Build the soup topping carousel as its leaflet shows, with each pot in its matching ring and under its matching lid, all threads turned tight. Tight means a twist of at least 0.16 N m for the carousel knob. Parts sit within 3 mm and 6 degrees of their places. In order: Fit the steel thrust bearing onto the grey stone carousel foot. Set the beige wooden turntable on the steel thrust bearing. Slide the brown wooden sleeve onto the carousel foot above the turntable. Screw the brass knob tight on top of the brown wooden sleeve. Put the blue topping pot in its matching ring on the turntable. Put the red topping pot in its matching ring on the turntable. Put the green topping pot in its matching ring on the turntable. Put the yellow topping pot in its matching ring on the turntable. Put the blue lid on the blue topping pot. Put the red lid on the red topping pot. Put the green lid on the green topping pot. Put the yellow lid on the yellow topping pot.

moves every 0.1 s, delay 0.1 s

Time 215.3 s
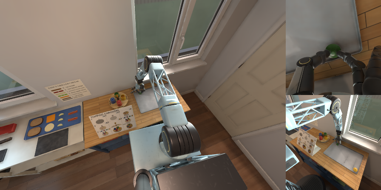C556 R488781457501600500400501506017t500478676i530621660m500519678r470622660e517616398

Rt500505500m500495500
Rt500501499m500498499
Rt500503498i500501499m500494497r500501499
Rt500505497i500497503m500491496r500496503
Rt500505498i500493505m500492497r500493506
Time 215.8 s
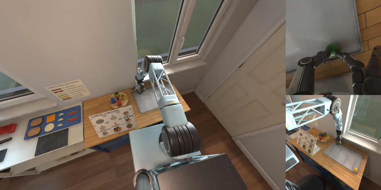C556 R488781457501600500400501506014t500480676i530621661m500517678r470621660e517616398

R500495500t500506498i500493506r500493506
R499488500i500493505r500495503
R497476500i500492505r500496503
R494466499
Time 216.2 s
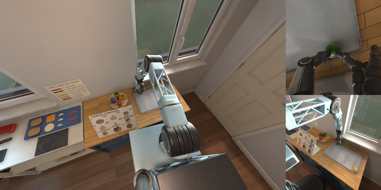C556 R488778457501600500400501506013t500480675i530612667m500517678r470610669e517612398

R486459496t500505499i500493504r500501499
R477457494i500493504
R466462492i500493504
R457471489t500505498i500494503r500497502
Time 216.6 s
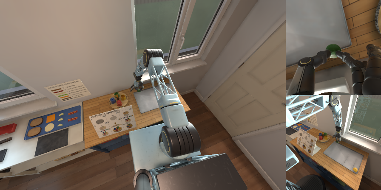C556 R483764455500600501400500506013t500480676i530604672m500517678r470609670e514600396

R451481488
R448489487
R447494487500501501500
R447497487i500499501
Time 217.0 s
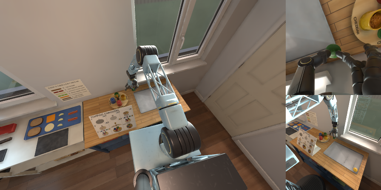C556 R464755451501600500400501506013t500480676i530599675m500517678r470606671e503594391

R447498488
R446498487
R446498487
R447497487
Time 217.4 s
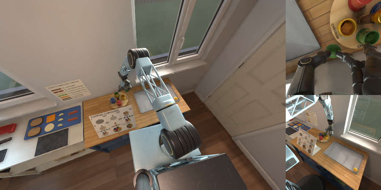C556 R443754445500600500400500507013t500480676i530598675m500517678r470606672e490597387

R449498487
R451498488
R458498489
R467498491
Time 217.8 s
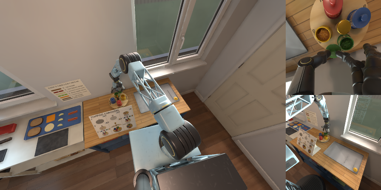C556 R420753439500600500400500507013t500480676i530598675m500517678r470606672e476602380

R479498495
R490499498500500501500
hold
hold
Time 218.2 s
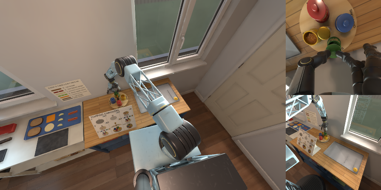C556 R412753437500600500400500507013t500480676i530598675m500517678r470606672e473604378

hold
R499505498499500499500
R498510497
R498512497499500499500
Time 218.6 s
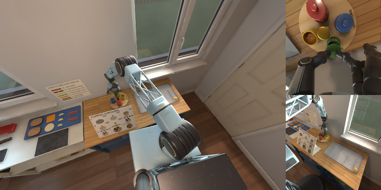C556 R412754437500600499400500507013t500480676i530598675m500517678r470606672e472606378

R499508499
R500505500
R501506500
R500506500
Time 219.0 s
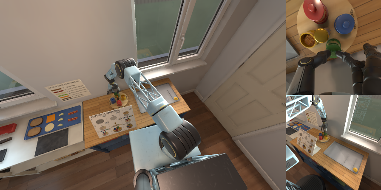C556 R411757436501600499400501507013t500480676i530598675m500517678r470606672e472609378

R500506499
hold
hold
hold
